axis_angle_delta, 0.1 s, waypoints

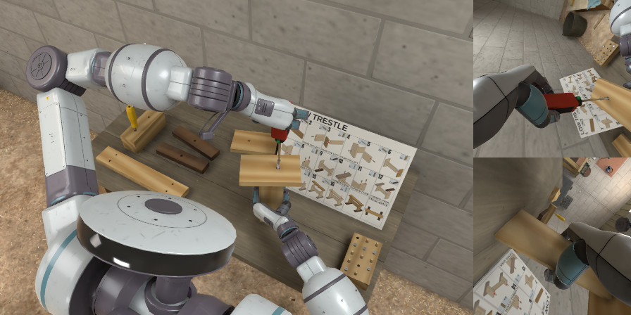R 635 44 127, 95 30 -1, -30 95 -2, 24, tips 22 28 150, 30 80 151, 7 66 151. L 602 12 494, 70 11 -70, -16 99 0, 35, tips 21 -30 153, 29 -85 154, 5 -85 155. Base. Camera -73 -300 1222, 53 36 -77, 51 -86 -4

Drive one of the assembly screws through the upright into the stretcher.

right position: 0.0 0.0 -0.1; rotation: -0.28 -0.87 0.40 0.7; gripper: 1.0; thumb: 0.4 4.3 -1.4; index: -0.1 -1.4 -0.3; middle: -0.1 -0.9 -0.3
left position: 0.0 0.0 -0.4; gripper: 2.0; thumb: 0.5 -5.0 -2.1; index: 0.0 3.4 -1.3; middle: 0.2 1.8 -0.7
base: 0.0 0.0 0.0
